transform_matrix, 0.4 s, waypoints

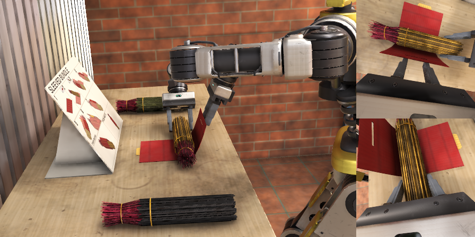R 520 -51 32, -30 55 -78, 87 49 0, 57. L 403 3 98, 36 20 -91, 48 -88 0, 40. Base. Camera -47 1108 544, 42 -84 -35, -90 -43 -5
right matrix: -0.379 0.874 -0.303 0.520 0.681 0.485 0.548 -0.051 0.626 0.001 -0.779 0.032; gripper: 0.057
left matrix: 0.798 0.481 0.363 0.403 0.438 -0.877 0.197 0.003 0.413 0.002 -0.911 0.098; gripper: 0.040
base: 0.000 0.000 0.000

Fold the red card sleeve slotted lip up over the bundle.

right matrix: -0.378 0.875 -0.303 0.519 0.684 0.485 0.545 -0.051 0.624 -0.001 -0.781 0.027; gripper: 0.030
left matrix: 0.837 0.479 0.264 0.446 0.456 -0.878 0.145 0.027 0.301 -0.001 -0.954 0.104
base: -0.001 0.000 0.000
